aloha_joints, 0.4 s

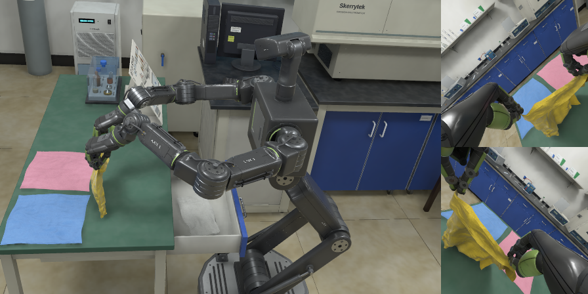R joints 77 18 -63 78 41 -75 43, 649 -43 985, 14 3 -99, 98 17 14, 0, tips 17 46 122, 23 56 126, 5 49 122, -10 43 56, -22 42 51. L joints 94 35 -82 83 62 -65 44, 651 146 1034, 15 -2 -99, -98 15 -15, 0, tips 14 -41 124, 26 -46 124, 7 -47 126, -10 -43 56, -22 -42 51. Torso joints 381. Base. Camera 479 1369 1918, -15 -82 -55, -99 12 9
[1.639, 0.605, -1.437, 1.441, 1.077, -1.132, 0.760, 0.00, 0.014, -0.041, 0.124, 0.026, -0.046, 0.124, 0.007, -0.047, 0.126, -0.010, -0.043, 0.056, -0.022, -0.042, 0.051, 1.338, 0.307, -1.104, 1.363, 0.721, -1.314, 0.755, 0.00, 0.017, 0.046, 0.122, 0.023, 0.056, 0.126, 0.005, 0.049, 0.122, -0.010, 0.043, 0.056, -0.022, 0.042, 0.051, 0.381, 0.000, 0.000, 0.000]

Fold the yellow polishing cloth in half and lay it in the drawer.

[1.625, 0.655, -1.483, 1.547, 1.053, -1.125, 0.834, 0.00, 0.019, -0.070, 0.110, 0.018, -0.033, 0.118, 0.004, -0.033, 0.117, -0.010, -0.043, 0.056, -0.022, -0.042, 0.051, 1.289, 0.337, -1.114, 1.448, 0.703, -1.337, 0.802, 0.00, 0.018, 0.064, 0.112, 0.020, 0.040, 0.119, 0.005, 0.043, 0.118, -0.010, 0.042, 0.056, -0.021, 0.042, 0.051, 0.378, 0.000, 0.000, 0.000]
